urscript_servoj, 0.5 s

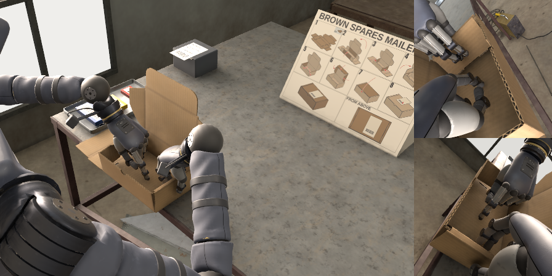R joints 39 21 -39 107 65 -88 -35, 462 -26 767, 7 0 -100, 1 100 0, 28, tips 15 30 124, 24 74 125, 6 73 126, -10 40 66, -21 39 60. L joints 46 52 -57 113 81 -60 -36, 457 138 734, 11 0 -99, -13 99 -2, 0, tips 32 -78 95, 29 -111 121, 6 -40 64, -10 -37 59, -22 -38 54. Torso joints 547. Base. Camera -80 -682 1565, 56 56 -61, 72 -70 1
servoj([0.6855, 0.3722, -0.6801, 1.8636, 1.1427, -1.5434, -0.6078]) # right
rq_move(180) # right
set_thumb([0.015, 0.030, 0.124]) # right
set_index([0.024, 0.074, 0.125]) # right
set_middle([0.006, 0.073, 0.126]) # right
set_ring([-0.010, 0.040, 0.066]) # right
set_little([-0.021, 0.039, 0.060]) # right
servoj([0.8034, 0.9150, -1.0019, 1.9715, 1.4160, -1.0540, -0.6275]) # left
rq_move(255) # left
set_thumb([0.032, -0.078, 0.095]) # left
set_index([0.029, -0.111, 0.121]) # left
set_middle([0.006, -0.040, 0.064]) # left
set_ring([-0.010, -0.037, 0.059]) # left
set_little([-0.022, -0.038, 0.054]) # left
set_torso([0.547])
set_base([0.000, 0.000, 0.0000])

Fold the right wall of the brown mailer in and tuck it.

servoj([0.6883, 0.3766, -0.6754, 1.8628, 1.1487, -1.5473, -0.6095]) # right
rq_move(195) # right
set_thumb([0.015, 0.035, 0.124]) # right
set_index([0.024, 0.073, 0.125]) # right
set_middle([0.006, 0.072, 0.125]) # right
servoj([0.8091, 0.9079, -1.0166, 1.9661, 1.3901, -1.0744, -0.6180]) # left
set_index([0.028, -0.096, 0.126]) # left
set_base([0.000, 0.000, -0.0002])
